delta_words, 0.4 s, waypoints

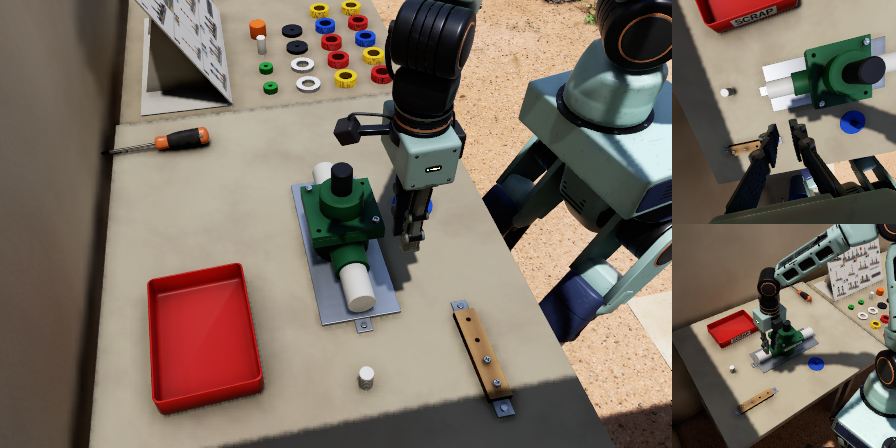R 97 565 503, 0 100 0, -24 0 97, 21. Base. Camera 717, 0 74 67, 100 -1 0

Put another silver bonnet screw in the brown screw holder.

R left 93 up 48 away 95 cw 22
